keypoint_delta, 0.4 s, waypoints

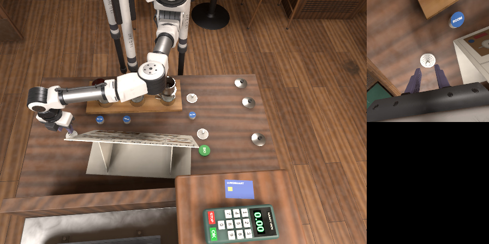R -407 899 399, 0 100 0, 98 0 -19, 34. Base. Camera 973, 7 89 45, 100 -7 0

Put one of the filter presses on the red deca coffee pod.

R500508501499500499499500499 B500500500
